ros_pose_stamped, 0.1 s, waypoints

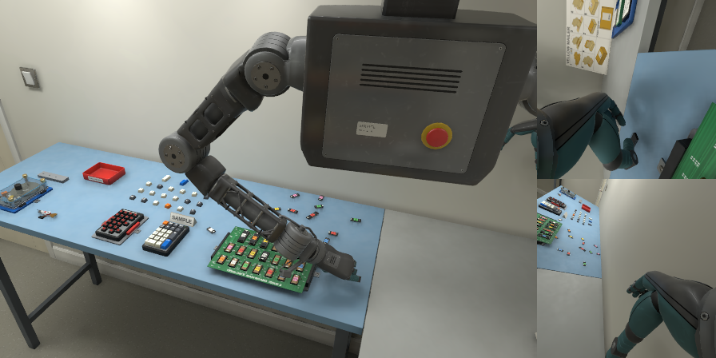R 352 -382 308, 1 0 -100, 64 77 0, 96, tips 15 -12 123, 21 106 124, 4 106 125, -13 107 122. L 96 47 21, 64 -20 -74, 30 95 0, 14, tips 17 -26 107, 17 -68 107, 6 -44 74, -10 -41 66. Base. Camera -721 81 803, 83 19 -52, 23 -97 1
right_pose: {position: {x: 0.3525, y: -0.3816, z: 0.3076}, orientation: {x: 0.342, y: 0.940, z: -0.001, w: 0.005}}
right_gripper: {position: 0.0960}
right_thumb: {thumb_x: 0.0149, thumb_y: -0.0120, thumb_z: 0.1231}
right_index: {index_x: 0.0211, index_y: 0.1056, index_z: 0.1242}
right_middle: {middle_x: 0.0040, middle_y: 0.1063, middle_z: 0.1253}
right_ring: {ring_x: -0.0125, ring_y: 0.1067, ring_z: 0.1216}
left_pose: {position: {x: 0.0958, y: 0.0472, z: 0.0210}, orientation: {x: 0.143, y: 0.923, z: -0.054, w: 0.354}}
left_gripper: {position: 0.0145}
left_thumb: {thumb_x: 0.0173, thumb_y: -0.0263, thumb_z: 0.1067}
left_index: {index_x: 0.0174, index_y: -0.0679, index_z: 0.1074}
left_middle: {middle_x: 0.0061, middle_y: -0.0437, middle_z: 0.0741}
left_ring: {ring_x: -0.0098, ring_y: -0.0405, ring_z: 0.0660}
base: {forward: 0.0000, left: 0.0000, turn_left: 0.000}

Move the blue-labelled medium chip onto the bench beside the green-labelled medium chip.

right_pose: {position: {x: 0.3520, y: -0.3823, z: 0.3073}, orientation: {x: 0.347, y: 0.938, z: 0.000, w: 0.006}}
left_pose: {position: {x: 0.1071, y: 0.0438, z: 0.0083}, orientation: {x: 0.136, y: 0.926, z: -0.054, w: 0.347}}
left_gripper: {position: 0.0154}
left_thumb: {thumb_x: 0.0173, thumb_y: -0.0263, thumb_z: 0.1066}
left_index: {index_x: 0.0172, index_y: -0.0679, index_z: 0.1083}
left_middle: {middle_x: 0.0061, middle_y: -0.0438, middle_z: 0.0743}
left_ring: {ring_x: -0.0099, ring_y: -0.0405, ring_z: 0.0661}
base: {forward: 0.0000, left: 0.0002, turn_left: 0.000}
